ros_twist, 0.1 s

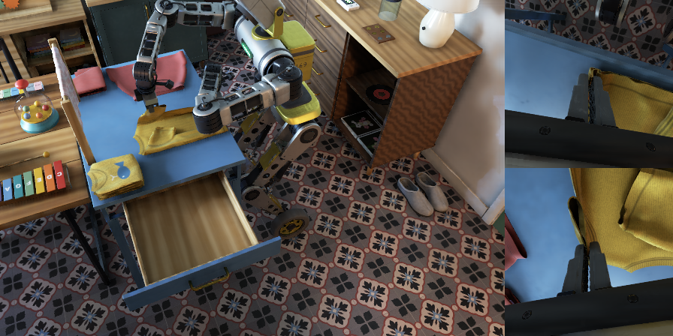R 487 -62 866, 0 -22 -98, -4 98 -22, 5. L 246 -61 813, 1 -29 -96, -4 95 -29, 4. Base. Camera 569 1227 1949, -24 -61 -76, -93 36 0

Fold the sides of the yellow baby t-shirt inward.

right_twist: {linear: {x: -0.007, y: 0.103, z: 0.012}, angular: {x: -0.20, y: 0.00, z: -0.01}}
right_gripper: {position: 0.007}
left_twist: {linear: {x: -0.006, y: 0.034, z: 0.005}, angular: {x: -0.29, y: 0.01, z: -0.01}}
left_gripper: {position: 0.006}
cmd_vel: {linear: {x: 0.000, y: 0.000}, angular: {z: 0.00}}
